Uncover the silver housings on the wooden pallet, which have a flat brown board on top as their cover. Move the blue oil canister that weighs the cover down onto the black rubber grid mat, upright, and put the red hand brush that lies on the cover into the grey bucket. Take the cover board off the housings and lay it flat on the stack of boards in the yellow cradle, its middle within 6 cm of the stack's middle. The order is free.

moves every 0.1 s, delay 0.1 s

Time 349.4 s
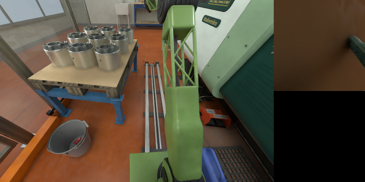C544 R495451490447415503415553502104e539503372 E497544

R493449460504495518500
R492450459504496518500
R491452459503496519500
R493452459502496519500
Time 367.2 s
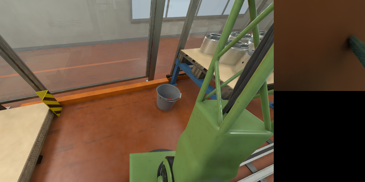C544 R529382391467410472433544440104e549466296 E497544

B499503515
B499503514
B500503513
B500503512
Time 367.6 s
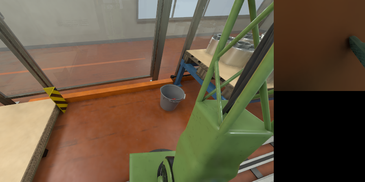C544 R529382391467410471433544440104e548466296 E497544

B499502511
B499502509
B500502508
B500501506
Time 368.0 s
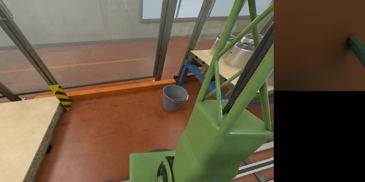C544 R529382391467410471433544440104e549466296 E497544

B500501504
hold
B500500501
B500500502
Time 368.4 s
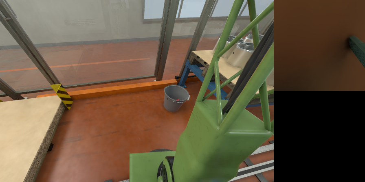C544 R529382391467410471433544440104e548466297 E497544

B500501503
B500501505
B500501506
B500502508
